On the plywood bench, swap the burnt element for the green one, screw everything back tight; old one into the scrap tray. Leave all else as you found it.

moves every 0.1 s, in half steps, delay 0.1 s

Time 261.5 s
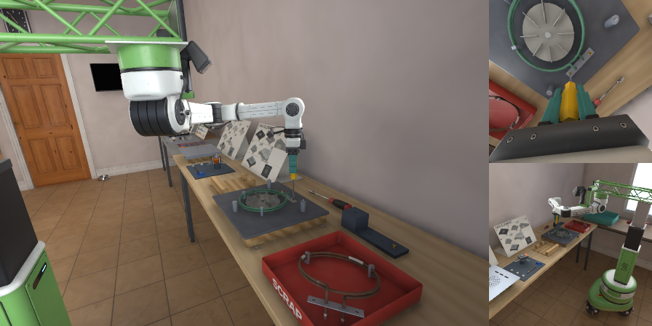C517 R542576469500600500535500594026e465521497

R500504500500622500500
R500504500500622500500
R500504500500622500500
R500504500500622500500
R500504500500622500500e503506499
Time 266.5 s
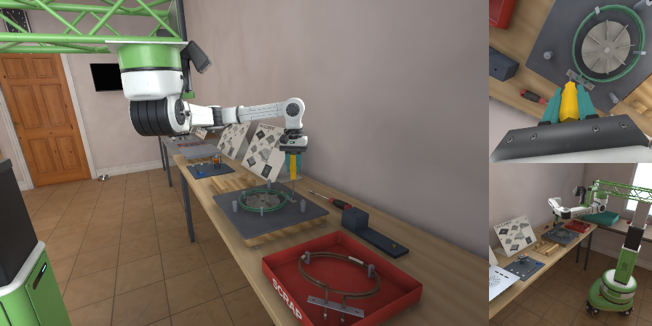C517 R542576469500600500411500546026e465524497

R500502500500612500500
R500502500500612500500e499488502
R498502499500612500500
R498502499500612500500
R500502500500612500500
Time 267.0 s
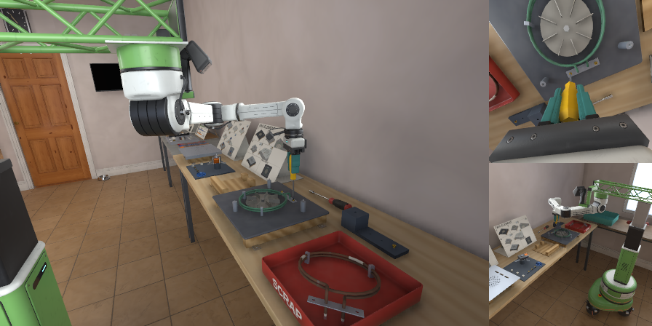C517 R542576469500600500494500600026e465520497

R500502500500612500500
R500502500500612500500e501512498
R500502500500612500500
R500502500500612500500
R500502500500612500500
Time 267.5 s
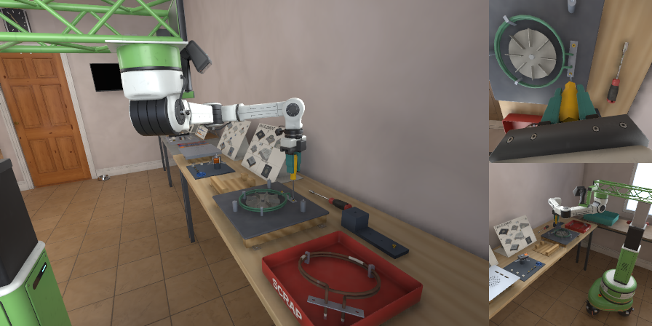C517 R542576469500600500582500557026e465521497

R500502500500612500500
R500502500500610500500
R500502500500610500500
R500502500500612500500
R500502500500612500500
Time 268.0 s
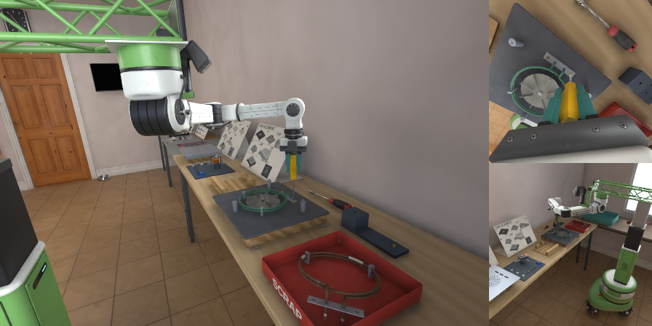C517 R543576469500600500587500450026e465520497

R500502500500610500500
R500502500500580500500
R500502500500538500500
hold
hold
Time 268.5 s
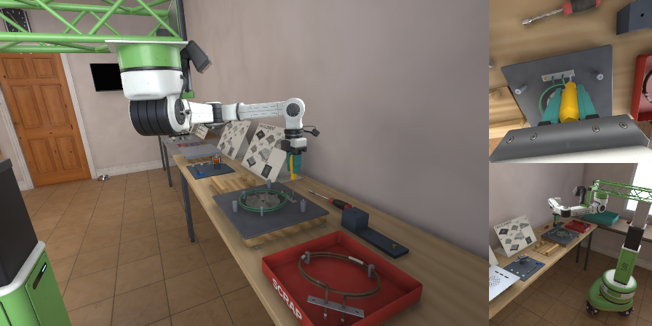C517 R543576469500600500539500408026e465520497

R500502500500524500500
R500502500500540500500e501514498
R500502500500532500500
hold
hold
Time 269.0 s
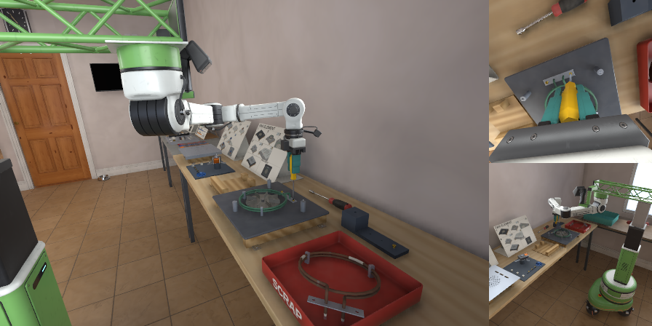C517 R543576469500600500522500402026e465522497

R500502500500486500500
R500500500500470500500
R500486500500472500500
R500466500500484500500
R499450504500474500500e502490501
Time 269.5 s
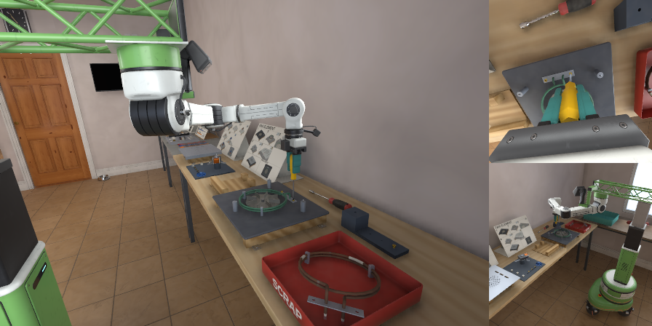C517 R543575469500600500535500406026e465522497

R496448505500450500500e503502499
R495462509500422500500e497496501
R494480513500402500500e497492501
R493492515500390500500e493496502
R493496515500386500500e491504501
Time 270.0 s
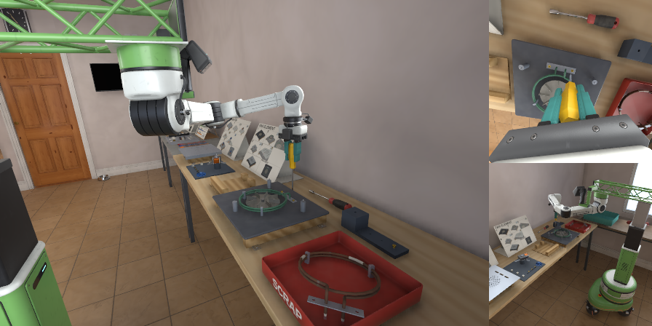C517 R542565471500600500579500439026e465520497

R493496515500384500500e494508500
R494498513500384500500e491504501
R494498513500384500500e493494502
R493496515500384500500e489498503
R493496515500382500500e491504501
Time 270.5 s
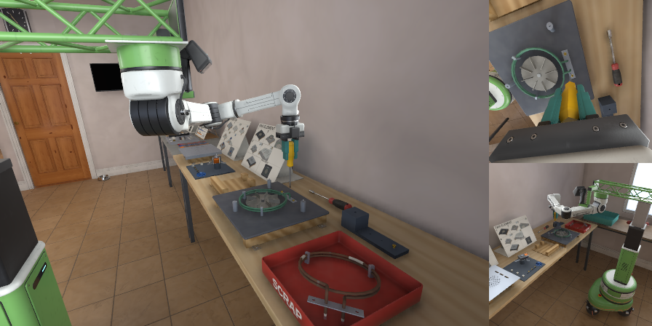C517 R540564475500600500587500549026e462521498

R493498515500382500500e494506500
R493498515500384500500e493492502
R493498515500384500500e493494502
R493496515500382500500e491504501
R494498513500382500500e494508500
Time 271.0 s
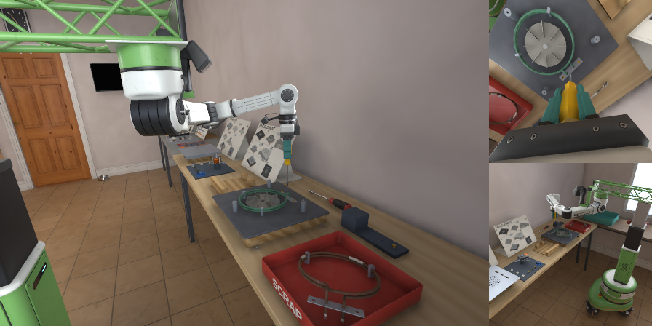C517 R538564479500600500509500600026e460521498

R493496515500384500500e489496503
R495498515500384500500e489496503
R493498515500382500500e491500501
R494498513500382500500e494506500
R494496513500384500500e491498501
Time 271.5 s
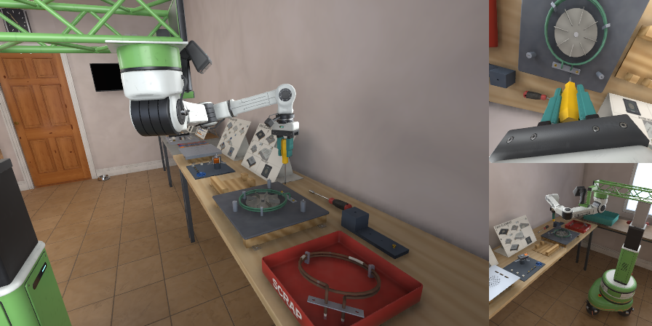C517 R536564483500600500410500545026e457521499

R494498513500384500500e489494503
R493498515500386500500e491500501
R493500515500388500500e489508501
R496502513500394500500e491500501
R496508511500406500500e491500501
